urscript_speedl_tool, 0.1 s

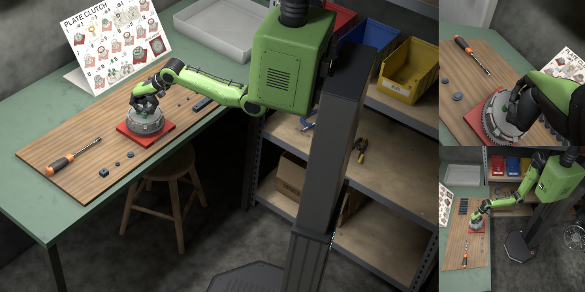R -207 1352 1588, -1 100 0, -92 -1 39, 0, tips 17 35 107, 21 54 109, 6 45 70, -10 41 62. Base. Camera 2317, 3 69 73, 100 -4 0

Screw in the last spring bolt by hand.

speedl(in_tool([0.000, 0.000, 0.000, 0.00, 0.00, 0.00]), a=5)
rq_move(255)
set_thumb([-0.007, -0.051, 0.015])
set_index([-0.010, 0.057, 0.016])
set_middle([0.000, 0.000, 0.000])
set_ring([0.000, 0.000, 0.000])
set_base([0.000, 0.000, 0.00])
